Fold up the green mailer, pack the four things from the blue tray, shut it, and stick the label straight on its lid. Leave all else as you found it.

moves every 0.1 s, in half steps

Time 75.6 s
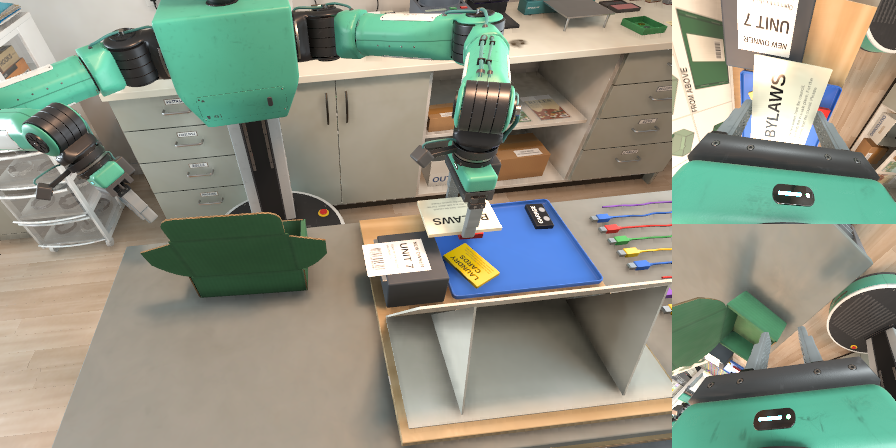C545 R400634390544589488434541563041e292602435 L548630380501600500493500600089e573584470

L344498510500502503500e469492458
L344500510
L344500510501502502500
L347500511e445492439
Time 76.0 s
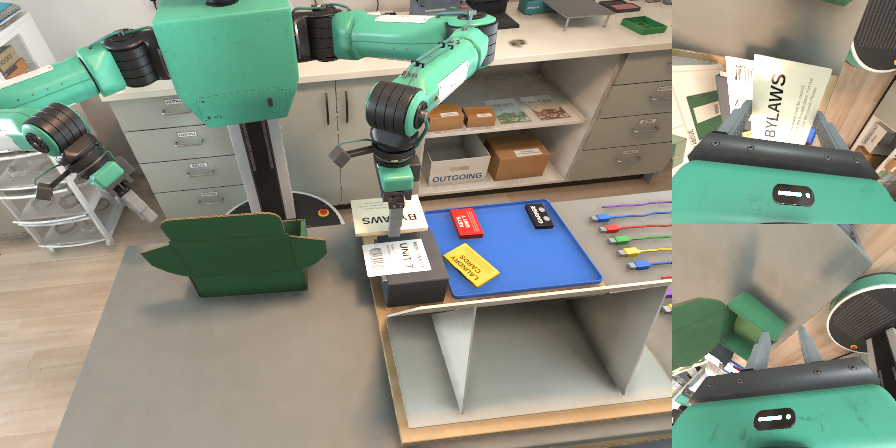C545 R400634390544589488434541563041e292602435 L516630382500600500494500600089e566582460

L347498511e438490437
L348496512e433492436
L348498512501502502500e423494434
L349500511e413492434
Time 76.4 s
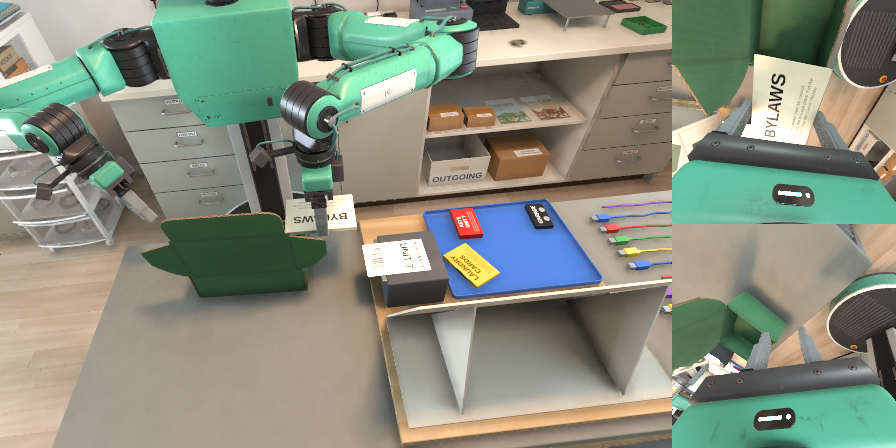C545 R400634390544589488434541563041e292601435 L484630384500600500494500600089e552580447

L354504510498502501500e413496440
L372518503498502501500e415506445
L397534496e425516455
L431546491
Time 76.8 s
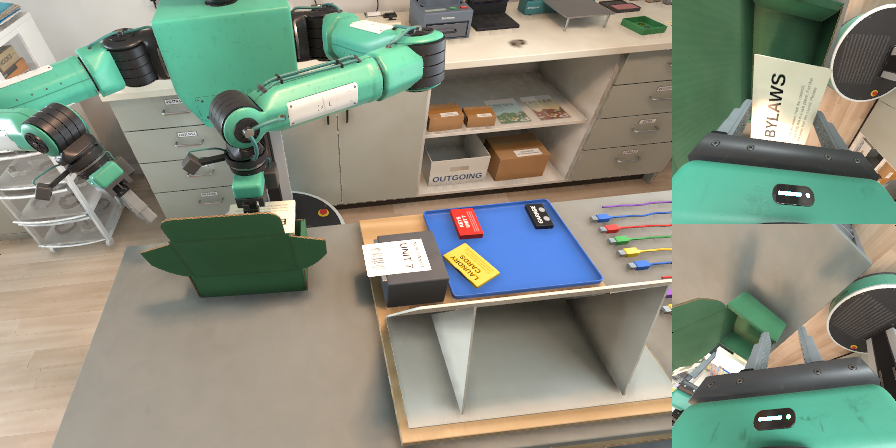C545 R400634390544589488434541563041e292602435 L459633384500600500495500600089e535580436

L458542490
L481526495
hold
hold
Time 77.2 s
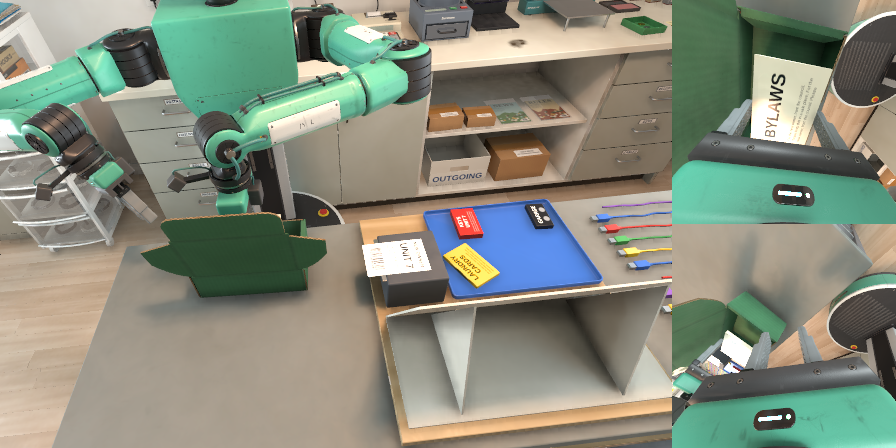C545 R400634390544589488434541563041e292602435 L451640383500600500495500600089e530584433

hold
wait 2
L504498502
hold
L504498502
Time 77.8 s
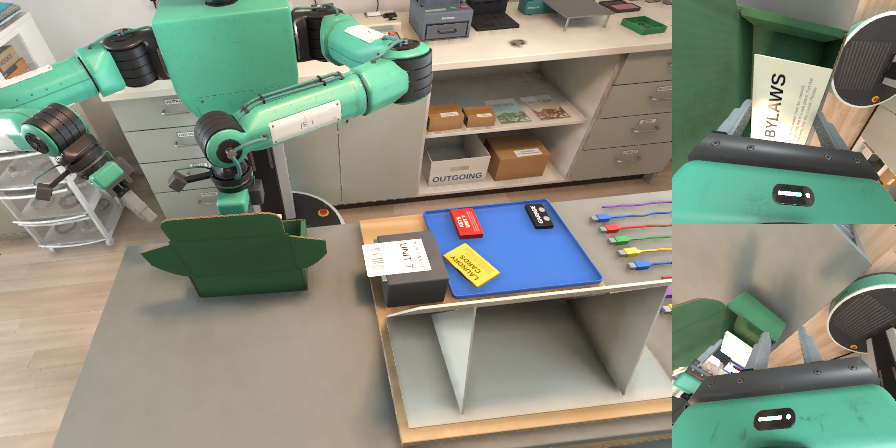C545 R400634390544589488434541563041e292602435 L451640383500600500496500600089e530584433

hold
hold
hold
L502518499
L500540497
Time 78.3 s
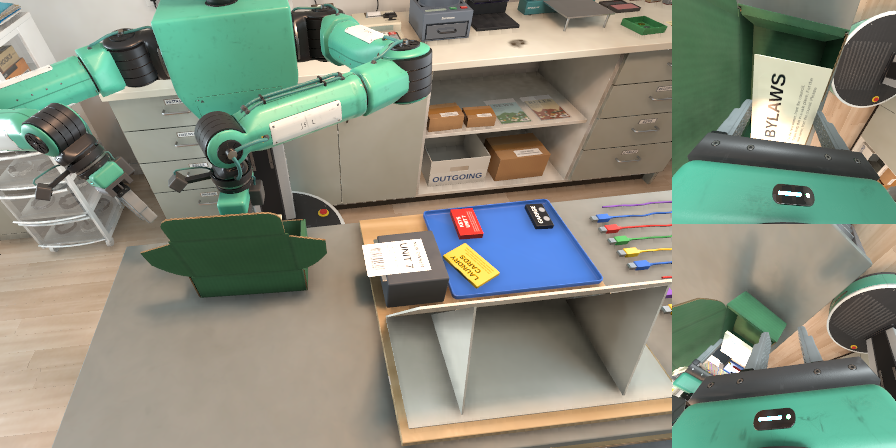C545 R400634390544589488434542563041e292602435 L451642382500600500496500600089e530584433

L502558499
L503560500e496528495
L503562503
L501556502
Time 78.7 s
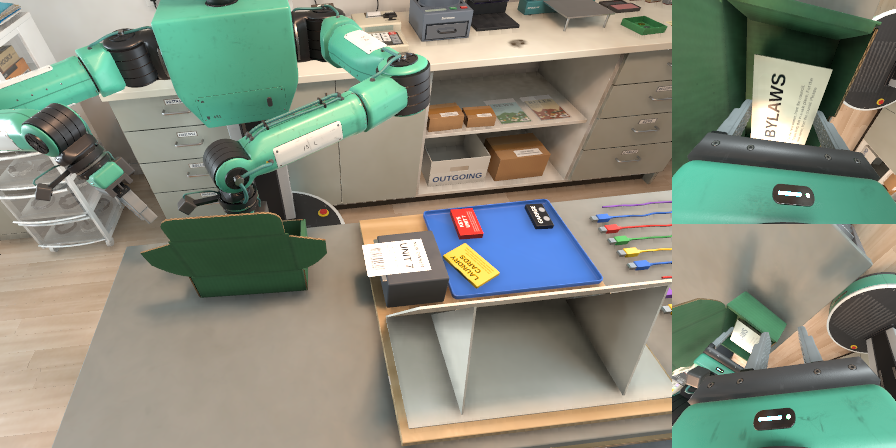C545 R400634390544589488434541563041e292602435 L452654382500600500496500600089e530590433

L500544503
L501530502
L501522502
L501520502
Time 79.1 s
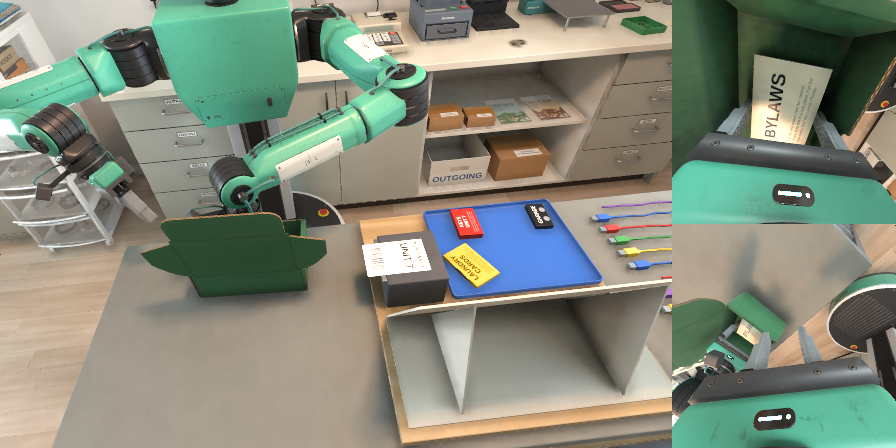C545 R400634390544589488434541563041e292602435 L451662382500600500496500600089e530595432

L501512502
L501502502500500500510
L503498503500500500508
hold
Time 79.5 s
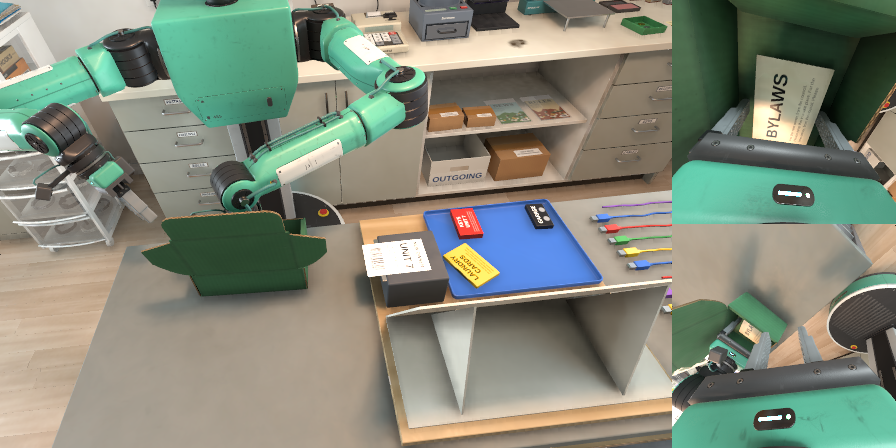C545 R400634390544589488434541563041e292602435 L451664382500600500496500600097e529596432

hold
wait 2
L501494502
L501474502
L501448502
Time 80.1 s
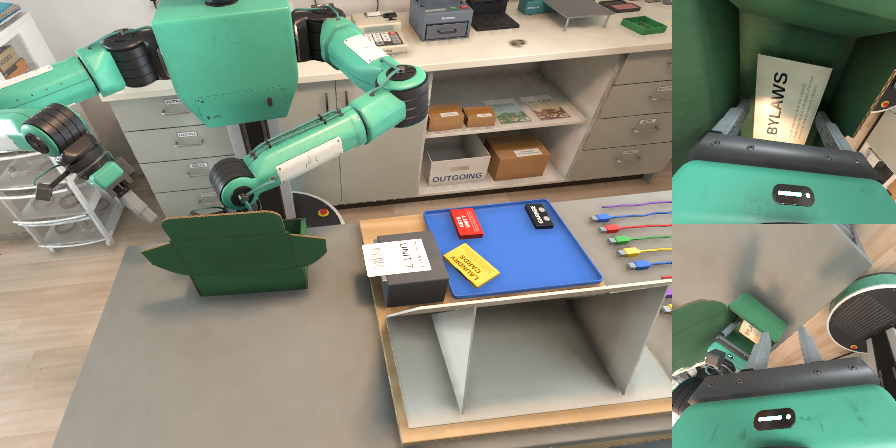C545 R400634390544589488434541563041e292602435 L451661382500600500496500600097e530595432

L500422503e498458501
L501408504e496450501
L503398503500498500500e498450504
L513400503500492500497e503454507
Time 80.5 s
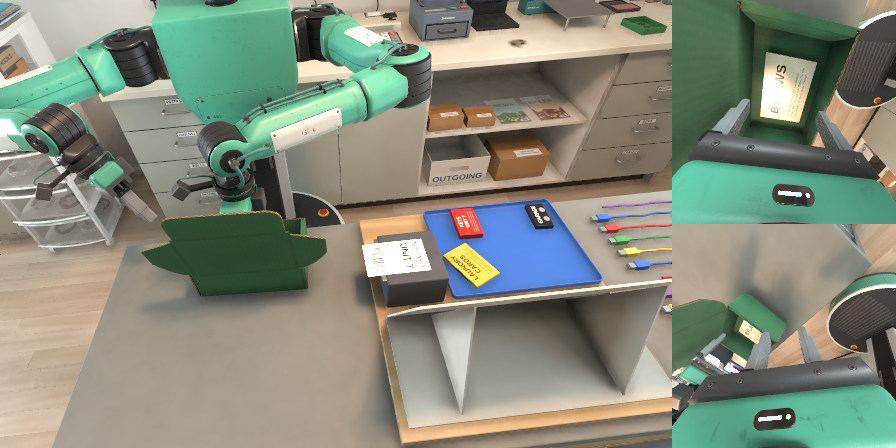C545 R400634390544589488434541563041e292602435 L452642382500600500494500600097e530586433

L546410496500474500500e525458518
L583428492500452500500e547466529
L616458488500434500500e568482540
L634484487501424502496e575494545
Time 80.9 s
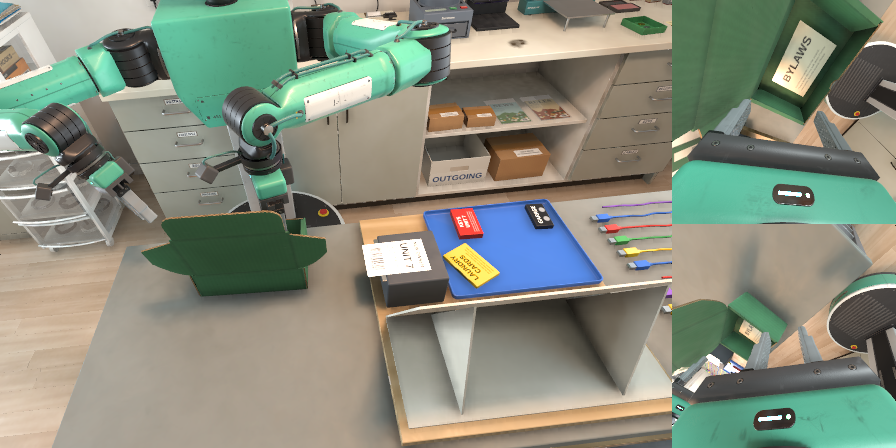C545 R400634390544589488434542563041e292602435 L470630380500600500459500591090e539578439

L640498485501418502500e570498546
L638498483500418500496
L640496485500418500500
L640496485500418500497
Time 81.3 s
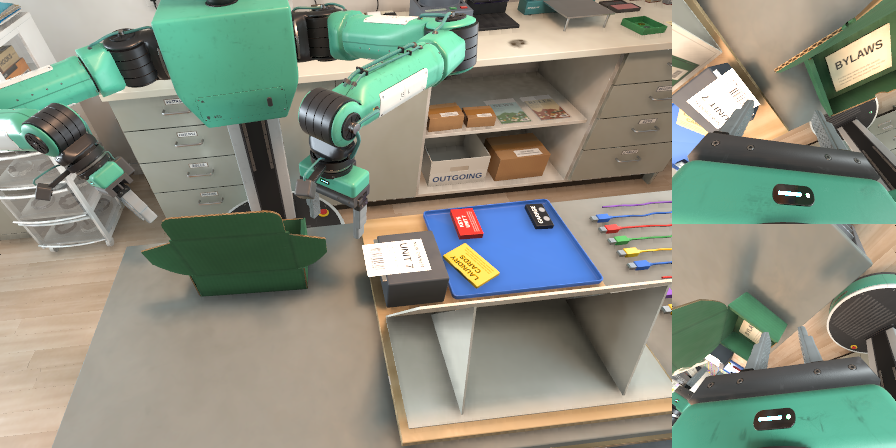C545 R400634390544589488434541563041e292602435 L495630376499600500419500559086e554578449

L640498485500418500500e544504539
L640498485502418499497e536502535
L638498486500418500500e532500533
L638498486500420500497e527502530
